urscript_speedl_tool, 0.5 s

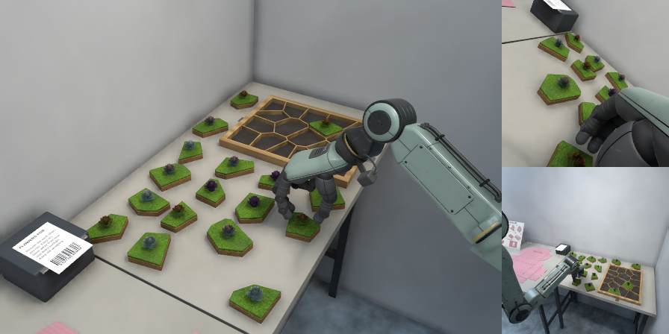R 117 622 693, 0 100 0, -93 0 36, 40, tips 19 26 148, 31 85 150, 8 86 150, -13 48 79. Base. Camera 671, 1 59 80, 100 -2 0

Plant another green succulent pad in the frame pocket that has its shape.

speedl(in_tool([0.000, 0.000, 0.021, 0.00, 0.00, 0.00]), a=5)
rq_move(169)
set_thumb([0.000, 0.002, 0.000])
set_index([0.000, 0.000, 0.000])
set_middle([0.000, -0.003, 0.000])
set_ring([0.000, 0.000, 0.000])
set_base([0.000, 0.000, 0.000])
